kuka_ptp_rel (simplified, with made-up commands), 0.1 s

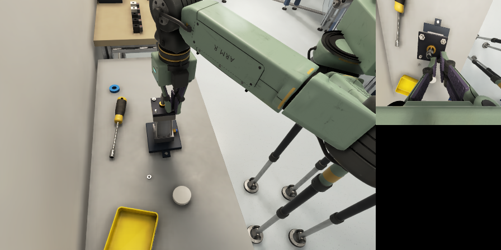R joints -79 112 74 112 64 95 22, 626 120 168, 0 -1 -100, -87 -49 0, 7. Torso joints 602. Base. Camera 575 513 584, 1 -63 -78, -99 -11 8

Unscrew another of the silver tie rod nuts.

PTP_REL {A1 0.90, A2 -1.62, A3 -0.92, A4 -0.07, A5 1.24, A6 2.02, A7 10.81}
GRIP(15.1)
